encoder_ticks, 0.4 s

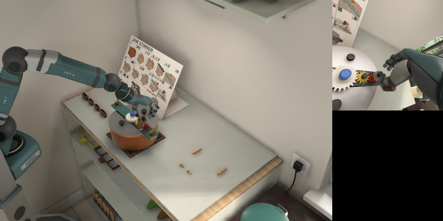R joints 55 19 101 22 0, 410 -476 205, 1 -2 -100, 57 -82 2, 32, tips 15 23 125, 24 70 126, 6 70 125. Torso joints 624. Base. Camera -647 -1158 1270, 68 37 -64, 45 -89 -4
2676,2267,3194,2296,2046,32,15,23,125,24,70,126,6,70,125,624,0,0,2048

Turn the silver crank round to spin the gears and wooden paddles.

2720,2296,3132,2340,2048,32,15,24,125,24,70,126,7,71,126,625,0,0,2048
